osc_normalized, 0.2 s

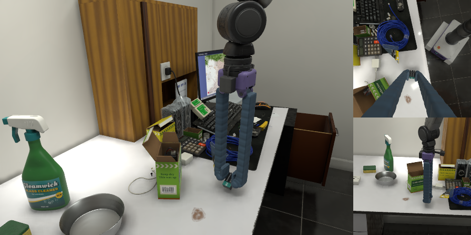R 679 -202 55, -2 -6 -100, -49 87 -4, 25. Camera 980 312 449, -26 -90 -34, -96 28 -3

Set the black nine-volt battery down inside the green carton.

[0.001, 0.003, 0.005, -0.029, 0.105, 0.173, 1.00]
